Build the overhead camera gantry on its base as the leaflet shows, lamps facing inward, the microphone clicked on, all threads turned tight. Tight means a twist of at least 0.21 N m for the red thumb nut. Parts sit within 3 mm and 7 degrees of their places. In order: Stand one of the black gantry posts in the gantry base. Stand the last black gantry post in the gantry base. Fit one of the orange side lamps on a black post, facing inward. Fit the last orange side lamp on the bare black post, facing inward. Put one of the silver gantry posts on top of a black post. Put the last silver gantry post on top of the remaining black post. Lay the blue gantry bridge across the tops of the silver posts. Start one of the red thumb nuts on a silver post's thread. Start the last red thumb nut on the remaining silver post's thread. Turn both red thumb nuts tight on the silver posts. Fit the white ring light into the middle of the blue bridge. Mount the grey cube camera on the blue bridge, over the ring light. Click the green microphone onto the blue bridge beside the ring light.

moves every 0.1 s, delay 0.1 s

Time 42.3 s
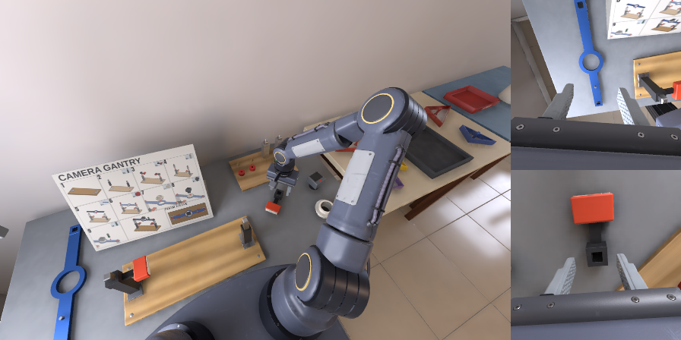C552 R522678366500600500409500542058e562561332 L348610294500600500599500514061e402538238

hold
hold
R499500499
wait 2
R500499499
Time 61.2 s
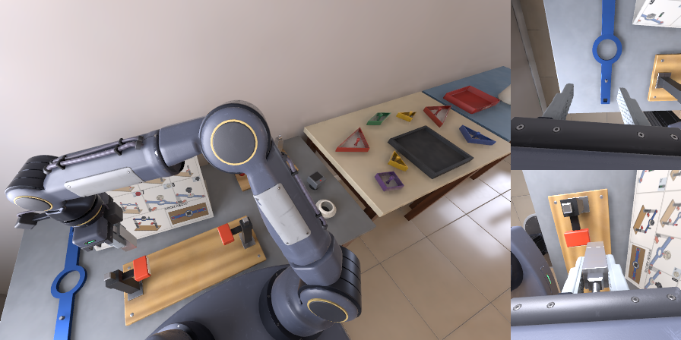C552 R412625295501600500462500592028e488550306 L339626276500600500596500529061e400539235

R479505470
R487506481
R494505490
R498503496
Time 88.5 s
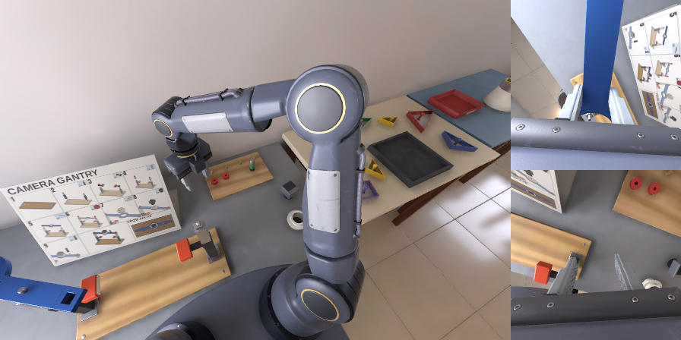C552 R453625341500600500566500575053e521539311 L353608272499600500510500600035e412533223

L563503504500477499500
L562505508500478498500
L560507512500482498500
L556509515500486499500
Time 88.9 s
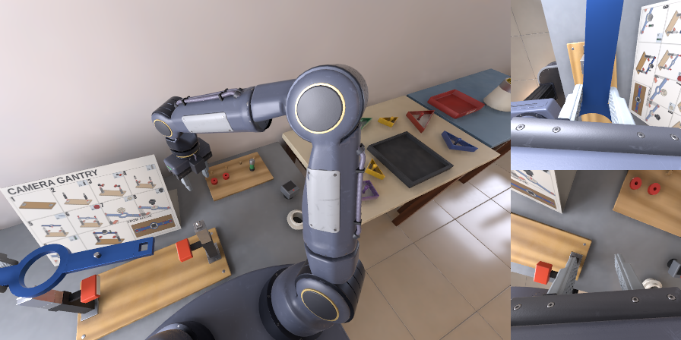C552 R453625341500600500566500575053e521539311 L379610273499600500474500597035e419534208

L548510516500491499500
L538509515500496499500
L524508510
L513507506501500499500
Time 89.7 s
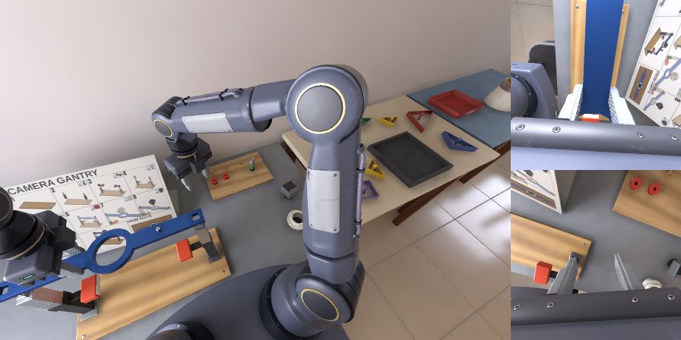C552 R453625341500600500566500575053e521539311 L402616281499600499459500591035e418534208

hold
L501499499501500499500
L501500499
hold
L501499500
hold
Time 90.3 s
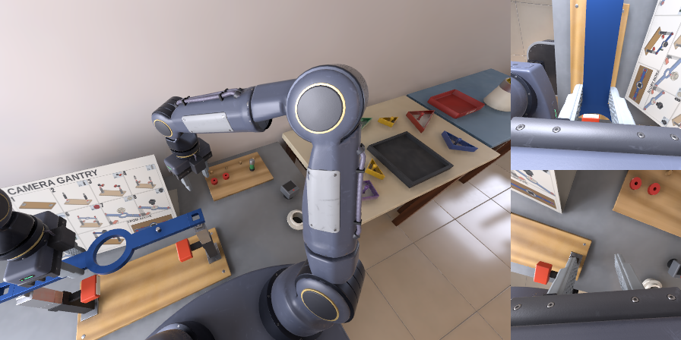C552 R453625341500600500566500575053e521539311 L402617281500600500459500591035e418534208

hold
hold
L501501499
L502503499
L502504499
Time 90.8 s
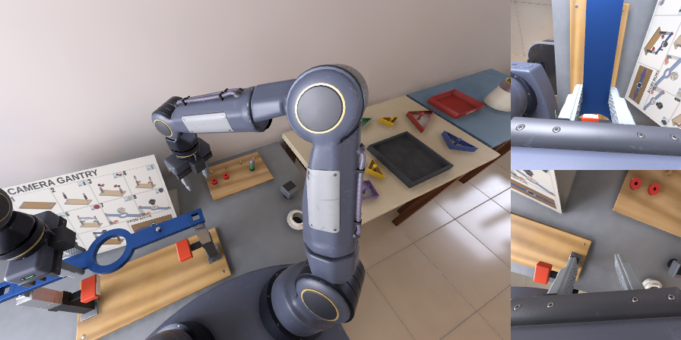C552 R453625341500600500566500575053e521539311 L402617281500600500459500591035e418534208

L501504498
L501503498
L501503499
L501504500
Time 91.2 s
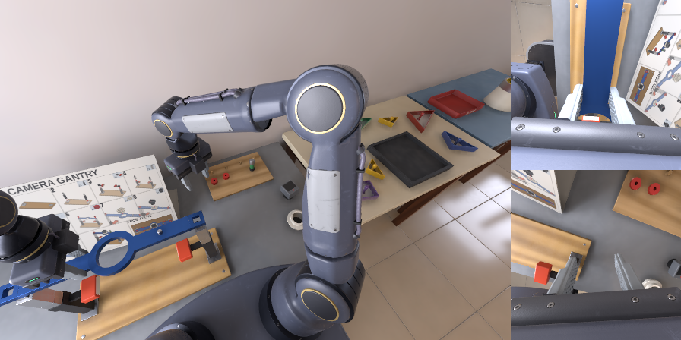C552 R453626341500600500566500575053e521539311 L402620281500600500459500591035e418534209

L501504500
L502503499
L502503499
L501503499
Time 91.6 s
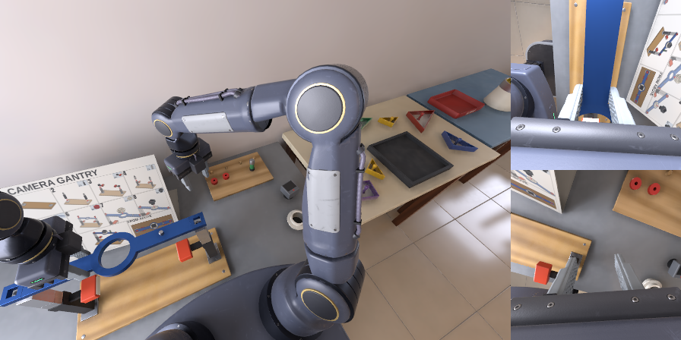C552 R453626341500600500566500575053e521539311 L402622281500600500459500591035e418534209

L501504500
L501504500
L501503499
L501503499
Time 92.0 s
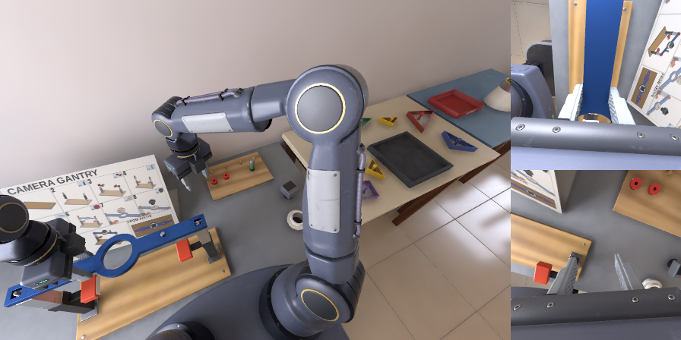C552 R453626341500600500566500575053e521539311 L402624281500600500459500591035e417534211

L502504500
L502504500
L501503499
hold
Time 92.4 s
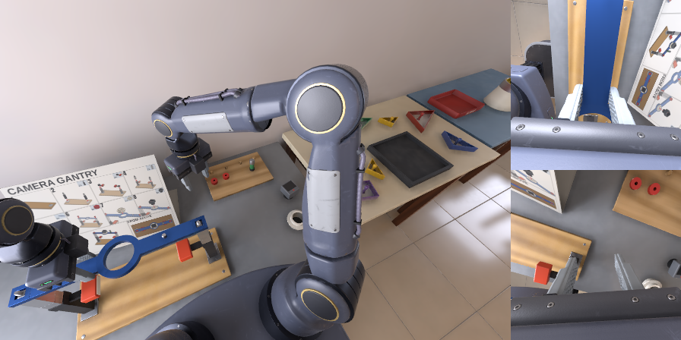C552 R453626341500600500566500575053e521539311 L402626281500600500459500591035e417534212

hold
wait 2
L501500499500500500513
hold
hold
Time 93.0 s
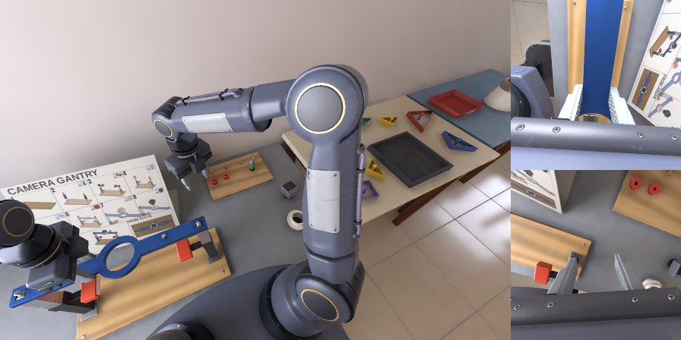C552 R453626341500600500566500575053e521539311 L402627281500600500460500591035e417534212

hold
R504500499 L501497500
R510502498 L501490500
R522505498500502500500 L503479502
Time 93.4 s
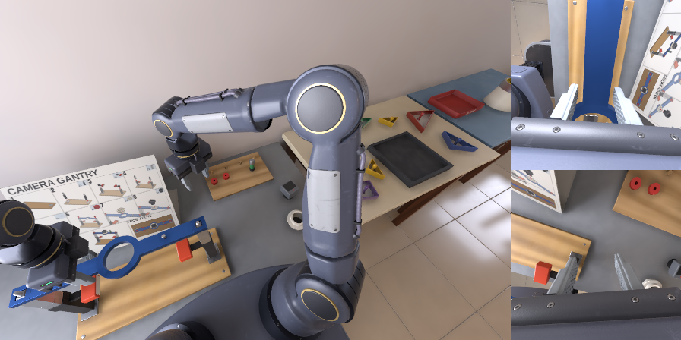C552 R454626341500600500566500575053e521539311 L402627281500600500459500591048e417534212

R537509496500504500500 L505468506499501500500
R548513495500506500500 L510468518500502500504
R556515495500508500500 L519479537500504500500
R561517496500509500500 L525493550500506500500
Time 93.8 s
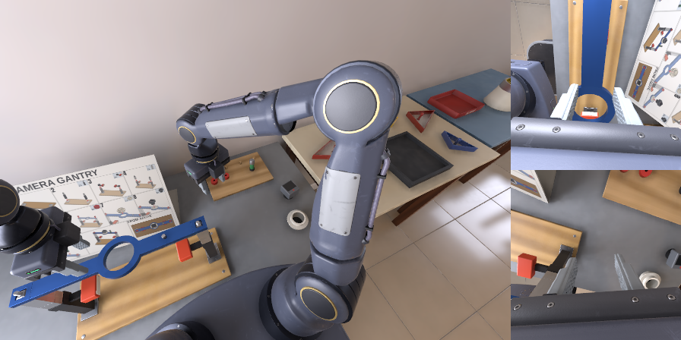C552 R468630339500600500570500572053e531536308 L404615285500600500461500592048e417534211

R561517495500509500500 L528507555500509500500
R557516494500508500500 L528516554500511500500
R546512495500506500500 L526521551500511500500
R534509496500504499500 L524524549501512500500
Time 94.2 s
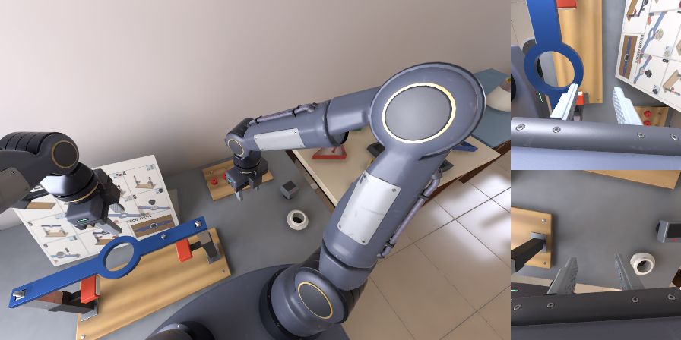C552 R493637337499600500579500562053e546534299 L415617308500600499473501596048e412533234

R523506497 L524528550501512500500
R513503498 L524530549501512500500
R506500499 L524532549501512500500
L523532546501512500500
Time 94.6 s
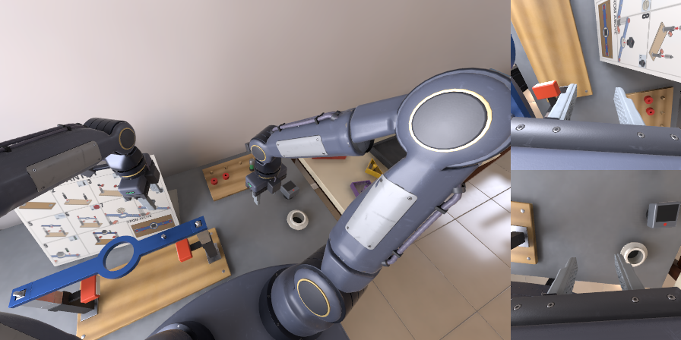C552 R504640336500600500581500559053e550533295 L426628329500600499490501599052e412538259

L522534545501512500500
L521535545501512500500
L522538545501512500500
L521538543501512500500
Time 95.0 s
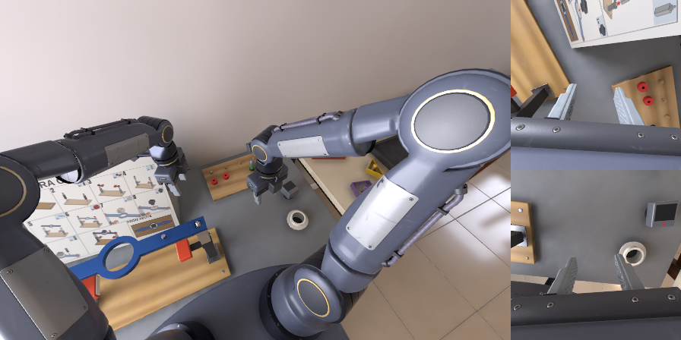C552 R504640336500600500581500559053e551533295 L436643350500600499508501600052e417550282

R500500498 L520540542501512500500
L519541541501511500500
L518542539501509500500
L516539534501507500500
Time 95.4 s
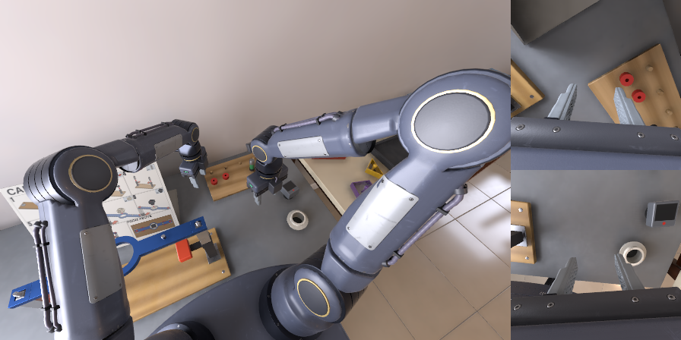C552 R504641336500600500581500559053e551533294 L445661368500600499525501597052e424568301

L513535528
L508526519502502500500
L504518511
L501510505
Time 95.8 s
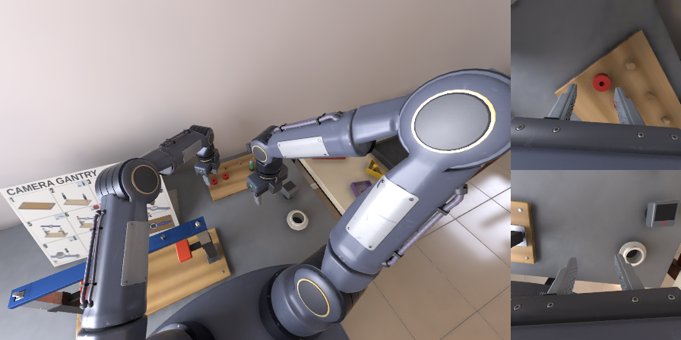C552 R504641335500600500581500559053e551533294 L451676380500600499531501595052e432587311

hold
hold
L500499499
hold
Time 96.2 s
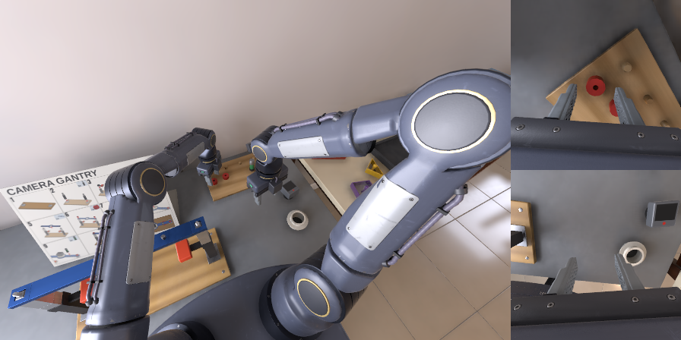C552 R504641335500600500581500559053e551533294 L452679382500600500532500595052e433590312

hold
R499499499
R498499499 L499499499
L498498498
hold
L499499499
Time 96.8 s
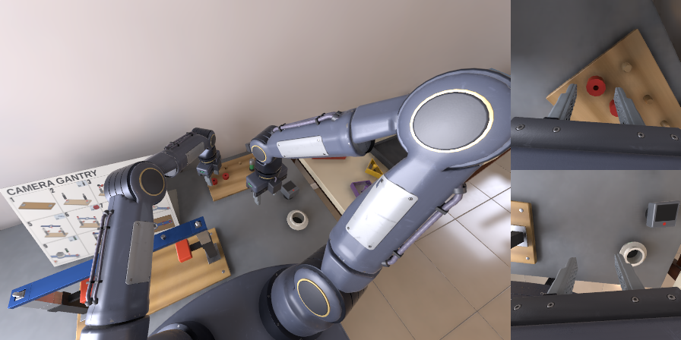C552 R504640336500600500581500559053e550533294 L451679382500600500532500595052e433590312

hold
L500500499500500500493
L500504499
L499509500
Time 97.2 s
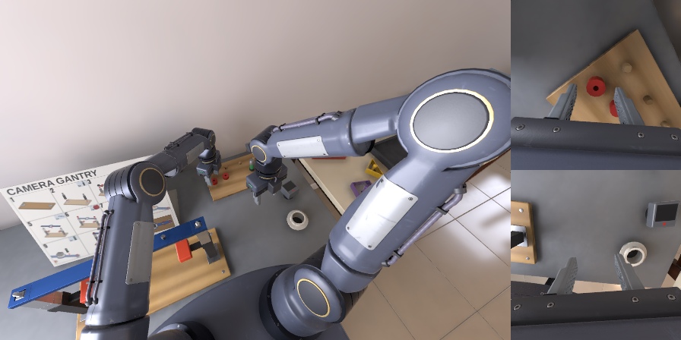C552 R504640336500600500581500559053e550533295 L451679382500600500532500595052e433590312

L499512500
L499512499
L499507498
hold
